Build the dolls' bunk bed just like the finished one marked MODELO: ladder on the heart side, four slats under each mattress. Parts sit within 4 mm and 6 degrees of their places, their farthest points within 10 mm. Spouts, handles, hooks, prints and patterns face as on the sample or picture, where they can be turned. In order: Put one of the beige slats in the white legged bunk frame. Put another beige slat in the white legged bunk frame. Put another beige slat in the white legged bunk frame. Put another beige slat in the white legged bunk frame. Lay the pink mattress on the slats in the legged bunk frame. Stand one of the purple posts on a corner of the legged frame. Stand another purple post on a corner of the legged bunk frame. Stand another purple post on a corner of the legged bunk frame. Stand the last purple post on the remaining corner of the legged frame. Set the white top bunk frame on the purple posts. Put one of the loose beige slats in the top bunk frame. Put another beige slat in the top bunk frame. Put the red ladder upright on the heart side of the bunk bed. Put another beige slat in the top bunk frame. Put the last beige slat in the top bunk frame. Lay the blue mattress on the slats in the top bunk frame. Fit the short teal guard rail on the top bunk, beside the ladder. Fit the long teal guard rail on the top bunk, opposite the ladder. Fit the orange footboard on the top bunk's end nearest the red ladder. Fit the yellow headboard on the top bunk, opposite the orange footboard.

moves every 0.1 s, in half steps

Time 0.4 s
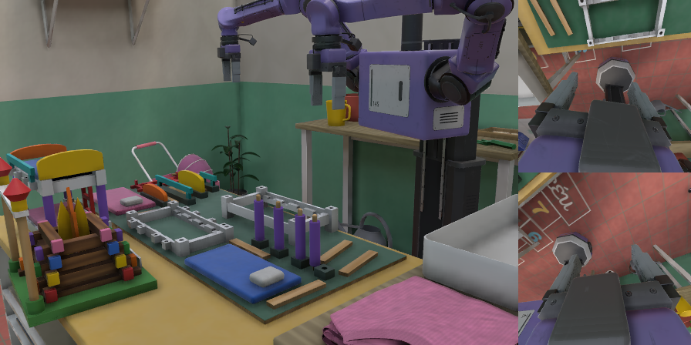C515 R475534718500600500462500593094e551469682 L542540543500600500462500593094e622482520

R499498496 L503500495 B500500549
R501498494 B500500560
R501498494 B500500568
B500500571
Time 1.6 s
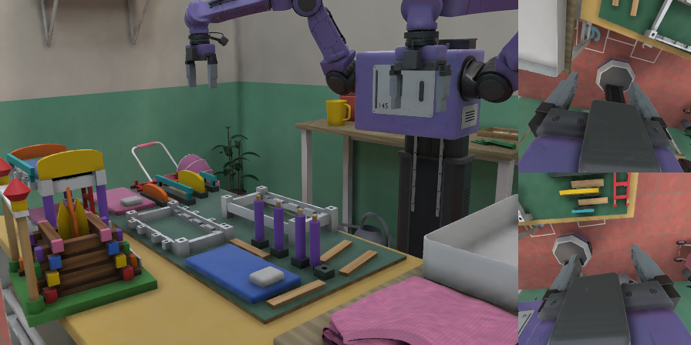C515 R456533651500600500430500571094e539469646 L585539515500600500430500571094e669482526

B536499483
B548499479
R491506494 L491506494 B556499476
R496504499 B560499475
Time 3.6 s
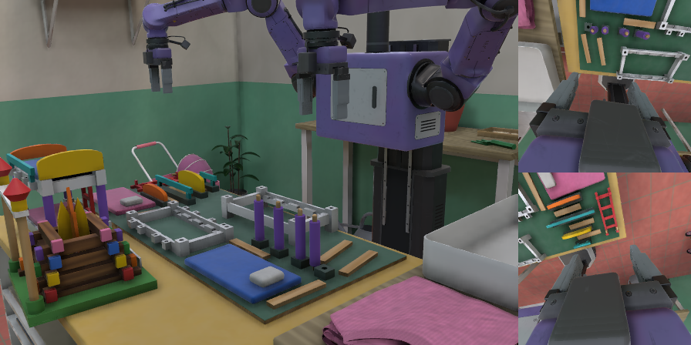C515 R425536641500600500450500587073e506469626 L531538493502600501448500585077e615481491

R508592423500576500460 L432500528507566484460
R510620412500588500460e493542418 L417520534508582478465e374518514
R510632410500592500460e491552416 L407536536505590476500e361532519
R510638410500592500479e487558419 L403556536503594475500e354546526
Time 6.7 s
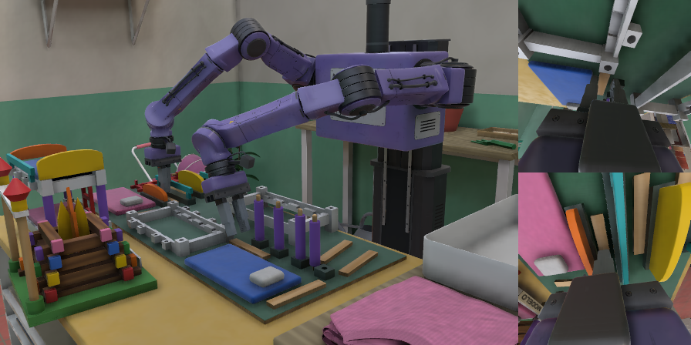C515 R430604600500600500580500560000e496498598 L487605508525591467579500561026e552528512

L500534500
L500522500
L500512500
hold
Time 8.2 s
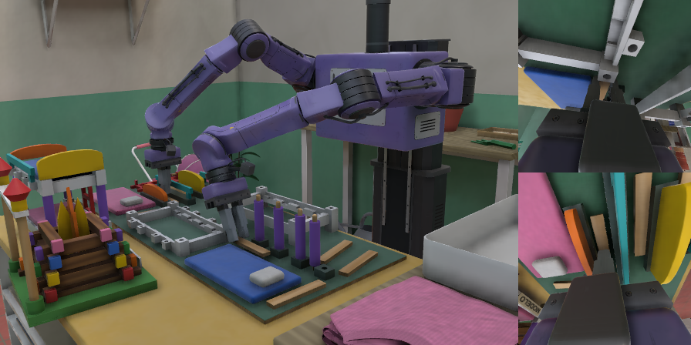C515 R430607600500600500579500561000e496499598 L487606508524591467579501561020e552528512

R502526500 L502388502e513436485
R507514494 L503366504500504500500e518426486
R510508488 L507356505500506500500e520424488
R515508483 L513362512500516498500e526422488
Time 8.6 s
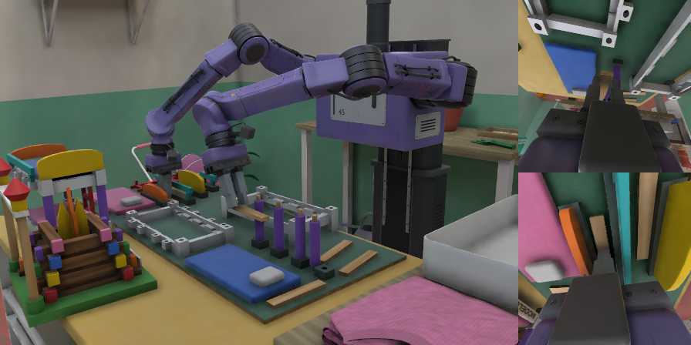C515 R430609600500600500579500561000e495501598 L488585509523591467581501559020e555516509

R516508478 L524380519499530496500e535424482
R520508478 L543422538497556496500e548436466
R519508476e509496494 L560462555495578497500e557456449
R520508478e506492499 L573490567493592497500e559476441
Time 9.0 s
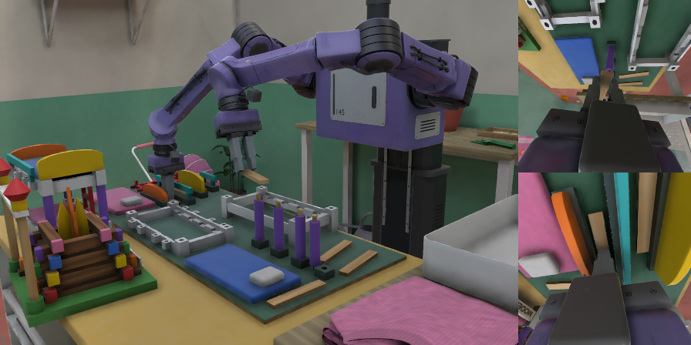C515 R433609597500600501579500561000e497500596 L494569514513591460594501534020e563504504

R519508476e504492501 L576498572493598497500e557490441
R518508478e504492501 L575500574493600497500e554502446
R517508476e504494499 L573502577494600499500e551514449
R518508478e504494499 L574502579494600501500e547524449
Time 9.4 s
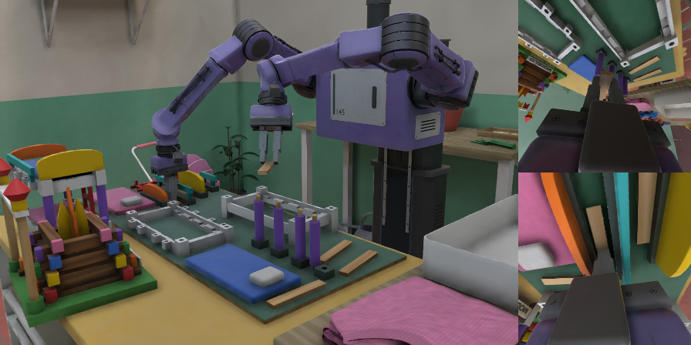C515 R436609593500600501579500561000e498499596 L507569527488589455597501475020e572504494

R517508476e504494499 L574506579494598501500e543534452
R518508478e504494501 L566530570494586501500e530548459
R518508478e504494501 L551558557496570503500e518564468
R518508478e504494501 L530596537498544502500e500578480
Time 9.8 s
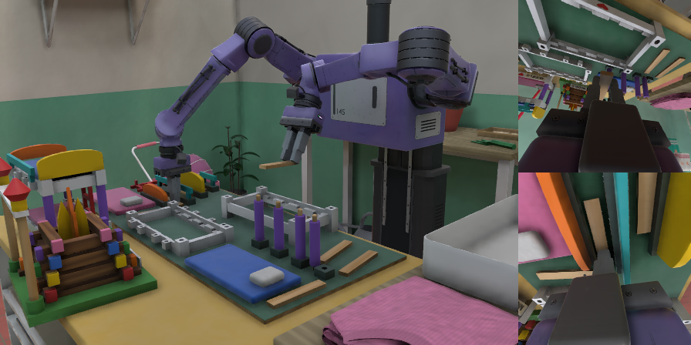C515 R438609590499600501579500561000e499497596 L519573540465587465571500430020e578511487

R518508478e504494501 L514620520500524500500e487586488
R518508478e504496499 L506620507e485580497
R516508476e502496500 L502600502e488564500
R517508476e502498500 L500562500
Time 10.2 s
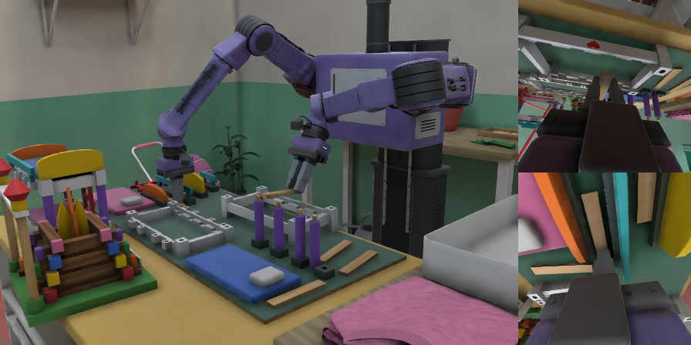C515 R441609586500600501579500561000e500496597 L521592542461587468563500423020e576525486

R517508476e502498500 L500530500
R518508478e502498500
R518508478e502498500
R518508478e502498500
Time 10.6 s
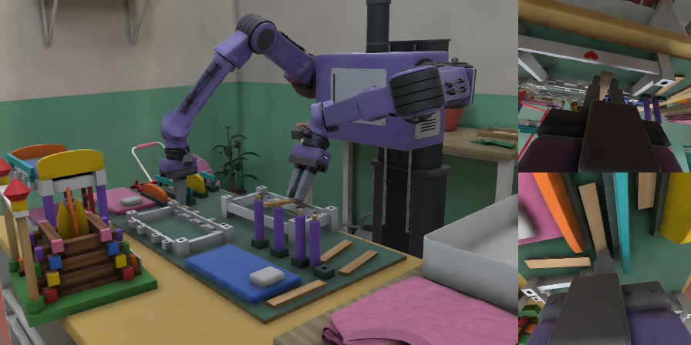C515 R444609583499600501579500561000e501494597 L521596542461587468563500423020e576527486

R518508478e502498500
R516508480e500500500
R518508478e500500500
R518508478
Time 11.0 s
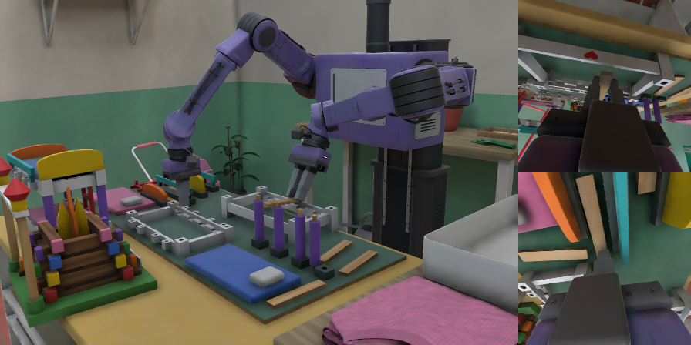C515 R446609580499600501579500561000e501494597 L521596542461587468563500423020e576527486

R518508478
R516508478
R518508478e504500497
R518508478
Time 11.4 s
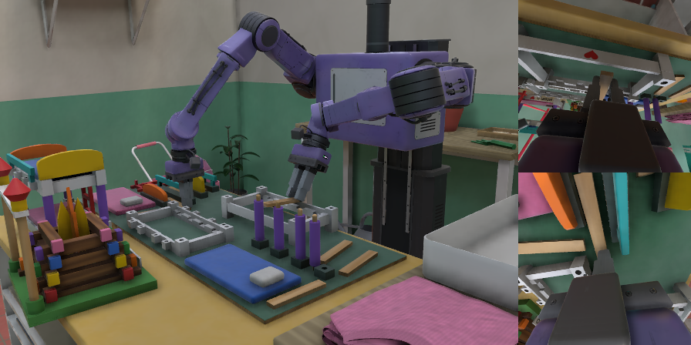C515 R449609576499600501579500561000e503493596 L521596542461587468563500423020e576527486

R518508478
hold
R508506490
R503500495e494494509
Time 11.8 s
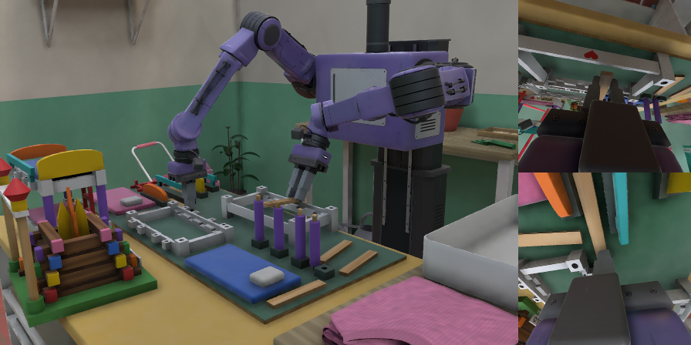C515 R451609574499600501579500561000e504493595 L521596542461587468563500423020e576527486

R502492498e493490514
R498484500
R496480503498500500531
R498484502
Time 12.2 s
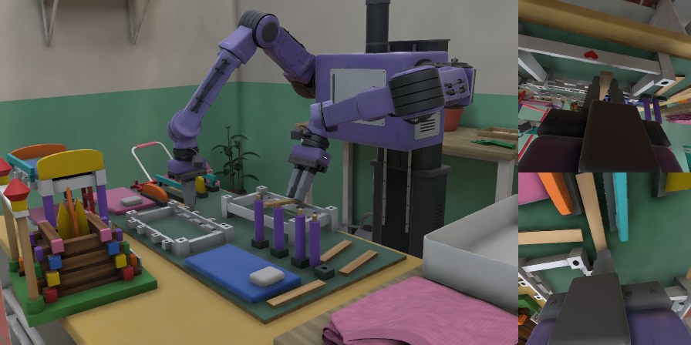C515 R451608573500600500579500561012e503491597 L521596542461587468563500423020e576527486

hold
hold
hold
hold
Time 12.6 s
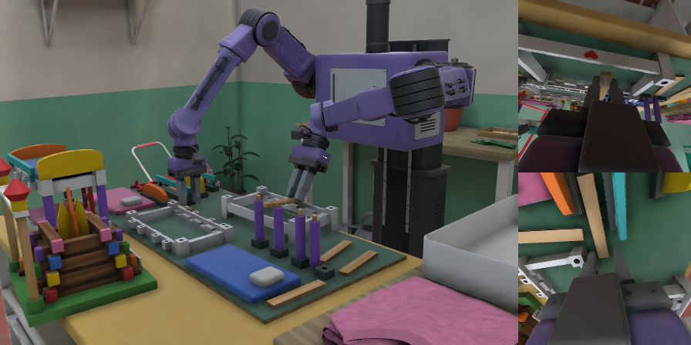C515 R451607574500600500579500561031e503490598 L521596542461587468563500423020e576527486

hold
R500500500500500500497 L502512500
L502522500
L505524503
L507518505
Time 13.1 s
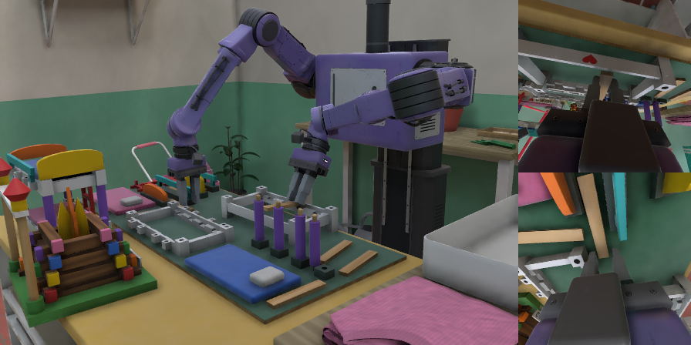C515 R451607574500600500579500561028e503490598 L521599542461587468563500423020e575528486

L505514505502500498500
L503514504505500493500
R495500505 L500514502510500488500
R488500511 L500512500512500487500
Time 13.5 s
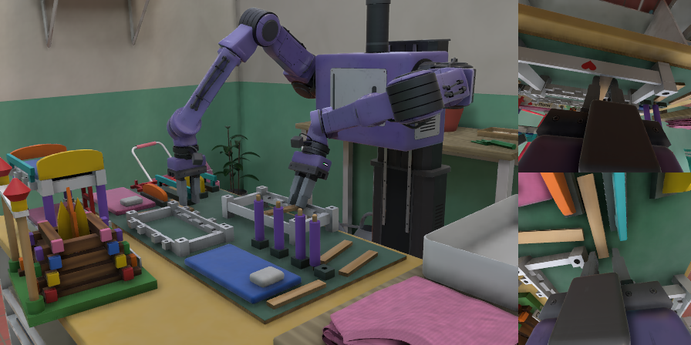C515 R451607574500600500579500561028e503490598 L522601543464589471563500423020e575529486

R483500516 L500506498508500490500
R483500516
R488506511
R495514505
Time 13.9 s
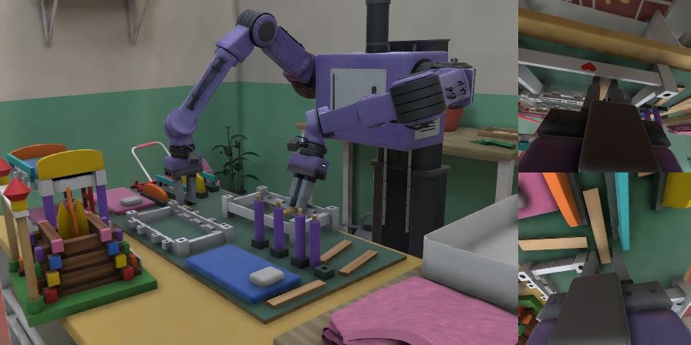C515 R448607576500600500579500561028e501491599 L522602543468591474563500423020e576530485

R500522500
R500526500
R500520500
R500512500
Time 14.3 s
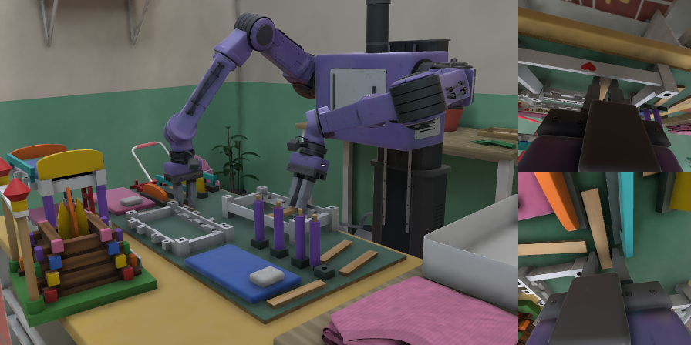C515 R448611576500600500579500561028e500493599 L522602543468591474563500423020e576530485

L500500500
hold
hold
R500500500500500500472
hold
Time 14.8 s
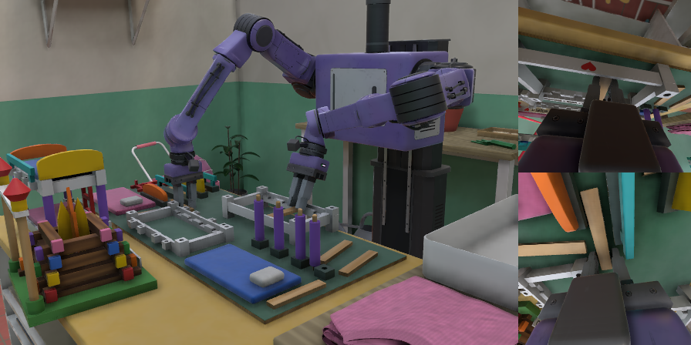C515 R448611576500600500579500561020e499494598 L522602543468591474563500423020e576530485

hold
hold
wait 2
L500500500500500500510
hold
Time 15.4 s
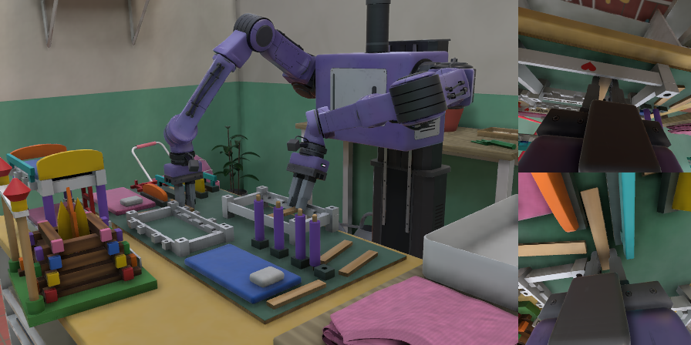C515 R448611576500600500579500561020e499494598 L522602543468591474563500423030e576530485

hold
hold
R500488500 L500488500e504502497
R502464500 L500466500
R511434496500492500500 L496436493
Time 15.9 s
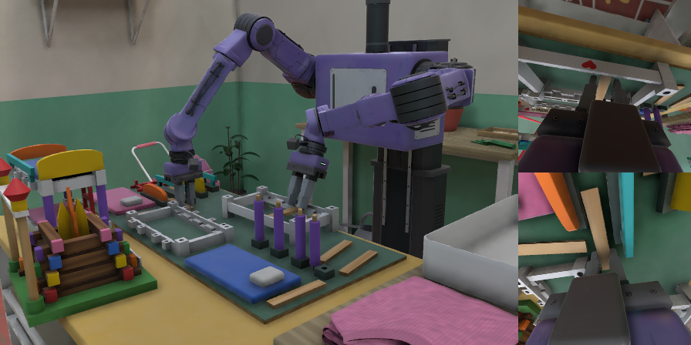C515 R448609576500600500579500561020e500492599 L522600543469591474563500423030e577530485

R529406490502480500500 L489408478502500498500e527448484
R556394482502462502500 L480396453505500495500e545450479
R584398472504440501500e572418532 L468398425507502493500e559462471
R611418463505422503500e571424538 L460412398508502490500e565476470
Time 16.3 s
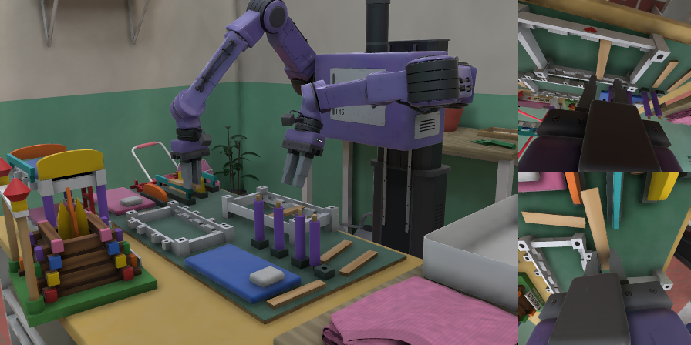C515 R456593573499600500566501575020e510480602 L518584536471593476563500422030e583521482

R628446455505408503500e560436543 L455428381510502488500e562492475
R637470451503402505500e558452533 L457446370510502488500e555502478
R641488450501398506500e541464530 L461464363511502485500e543510483
R643496450501398506500e535472523 L470480357511502485500e536514486
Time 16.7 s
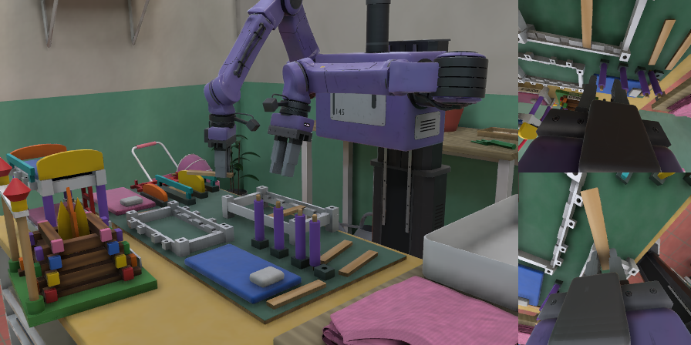C515 R478585566494600501515500599020e521470608 L511573514478596482562500422030e593521478

R644500448501398504500e524480519 L478492353511502485500e529518490
R640510448499400504500e516490507 L486506354511502485500e521520492
R635530452496404503500e510504490 L494518352509502486500e513522495
R610550461496420503500e496518472 L503530354509502486500e507524496
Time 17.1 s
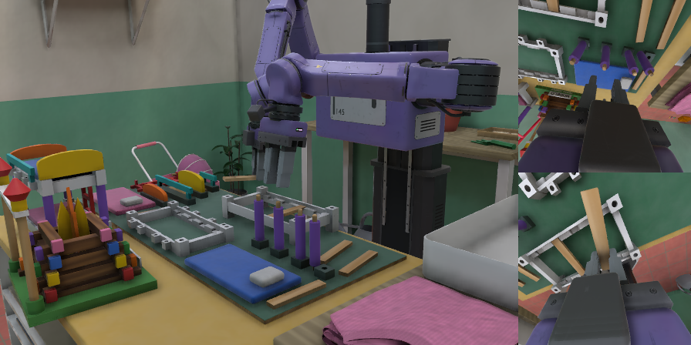C515 R502587557491600497457499590020e525468610 L508573489487599490561500421030e597524476

R574568472498448500500e491530457 L509542357510502488500e502528498
R540562486498474500500e490530459 L514556362510502488500e498530500
R515540495e495520475 L520570369508502488500e490534502
Re498508490 L525586383506502489500e485538505
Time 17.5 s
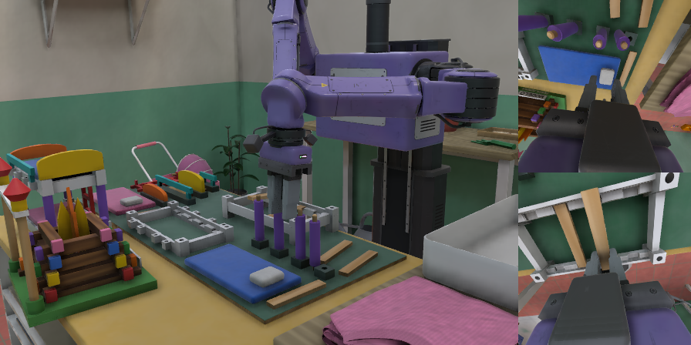C515 R512597553492599494437500578020e524473603 L510582464494600497560501420030e597529476

R500502500500498500500 L526602401504502491500e481544506
L521606424503502493500e479546508
R500500500 L515602452501500496500
L505576476
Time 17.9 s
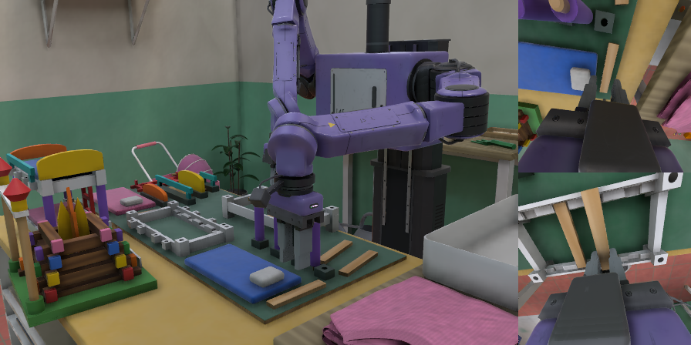C515 R512597553492599494436500577020e524473603 L514599449499600500559501420030e593537477

L503544493
hold
hold
L498500502500500500500
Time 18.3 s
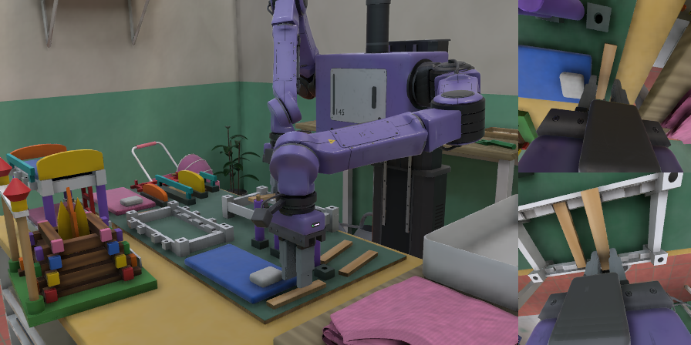C515 R512597553492599494436500577020e524473603 L515604448499600500560500420030e593539478

hold
hold
hold
hold
R500510502 L500500500
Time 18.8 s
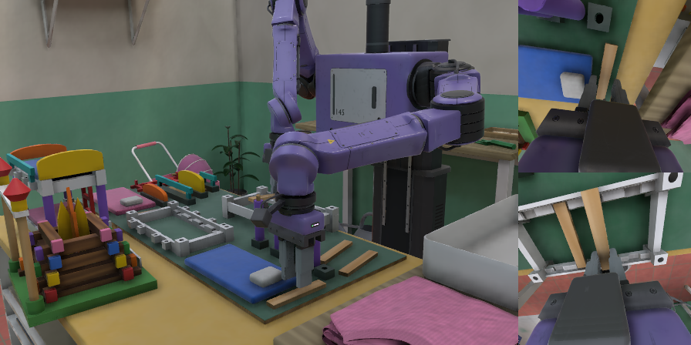C515 R512597553492599494436500577020e524473603 L514604448500600500560500420030e593539478

R500522502
R503524505500502500500e491512488
R505518505500502498500
R505514505501500496500
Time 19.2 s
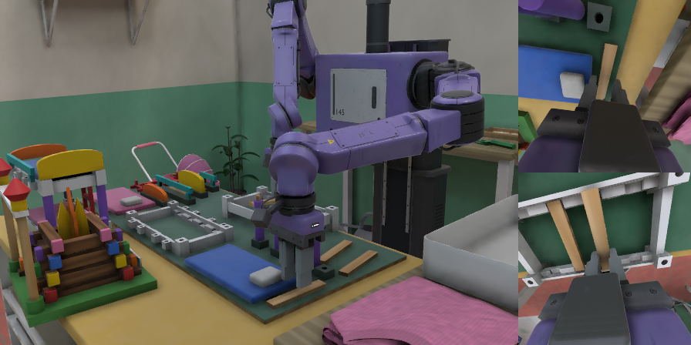C515 R512601554492599494437500578020e523475601 L514605448499600500560500420030e593539478

R503514504507500493500
R502514502510500488500
R500512498512500487500
R498506498508500490500
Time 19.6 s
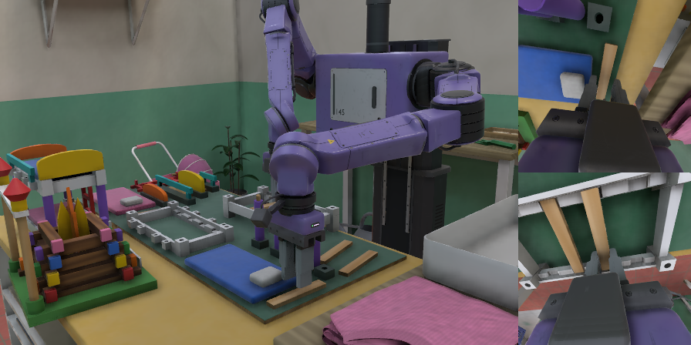C515 R513603554498600499437500578020e517478601 L514605448499600500560500420030e593539478

hold
R500500500
hold
hold
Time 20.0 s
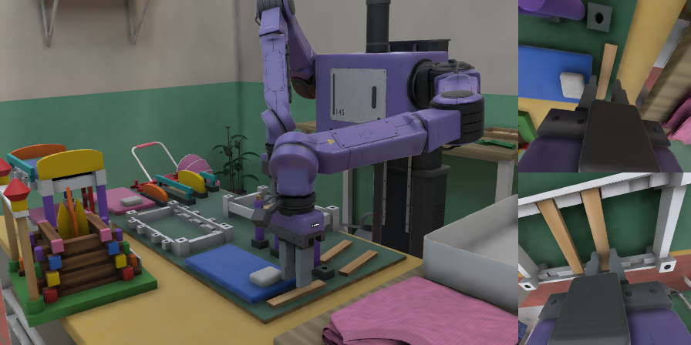C515 R513604554500600500437500577020e515479601 L514605448499600500560500420030e593539478

R500500500500500500510
hold
hold
hold
hold
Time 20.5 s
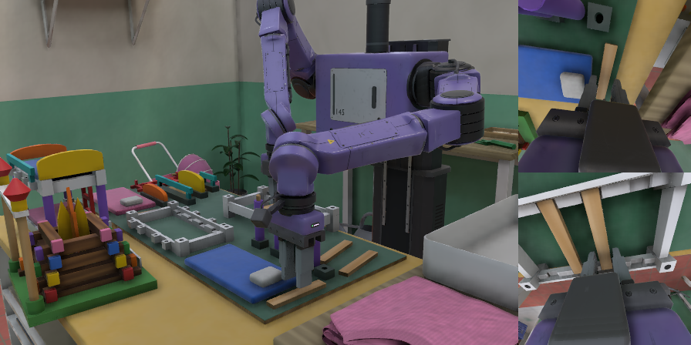C515 R513604554500600501437500577030e515479601 L514605448500600500560500420030e593539478

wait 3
R500496502
R498474502
R490450502
R451440508498502500500
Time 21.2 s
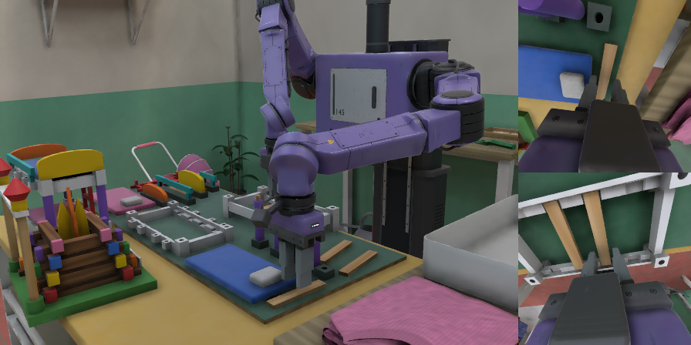C515 R512598554500600500437500577030e515477603 L514605448500600500560500420030e593539478

R408446517500504500500
R366462526500508500500
R346478528500508500500e424516557
R339490529500510500500
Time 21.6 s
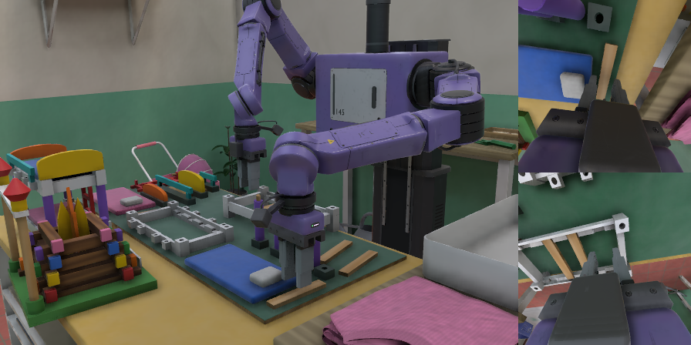C515 R489592558500600500440501580030e506475613 L514605448499600500560500420030e593539478

R337498530500508500500
R335504532500508500500
R335510532500508502500
R337516532500510502500
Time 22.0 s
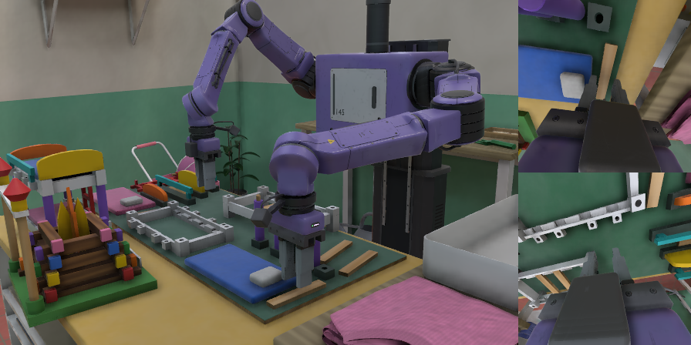C515 R461592563501600499444501583030e492483620 L514604448499600500560500420030e593539478

R339522529500510502500
R341532529500508502500
R346542528500508502500
R376552522500506502500
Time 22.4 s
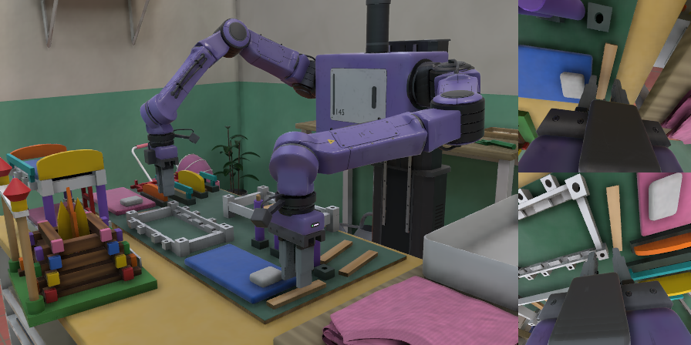C515 R434598568501600500449501586030e482496621 L514604448499600500560500420030e593539478

R411556514
R454542505500502502500
R480522502
hold
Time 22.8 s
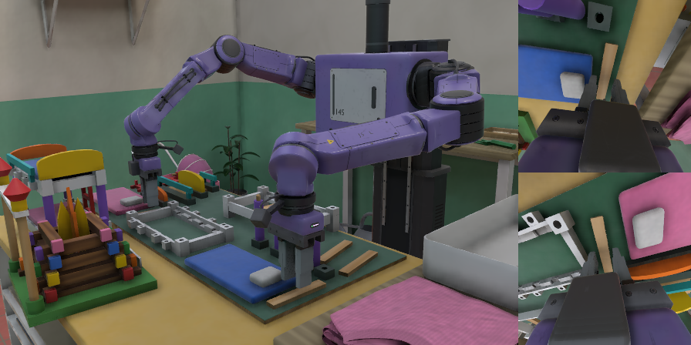C515 R425605570501600500450500587030e478508620 L514605448500600500560500420030e593539478

hold
R502500498
hold
hold
hold
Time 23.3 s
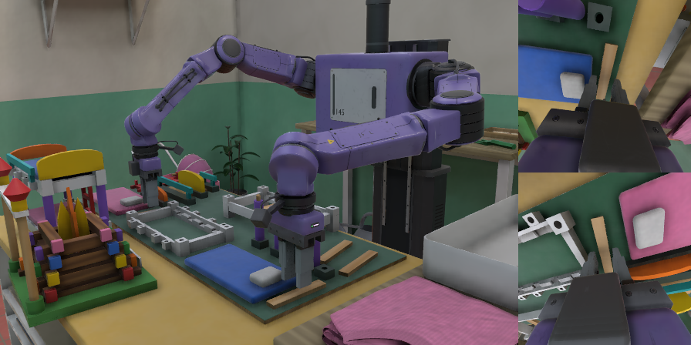C515 R425605570500600500450500587030e478508619 L514605448500600500560500420030e593539478

R502500498
hold
hold
hold
R500512500
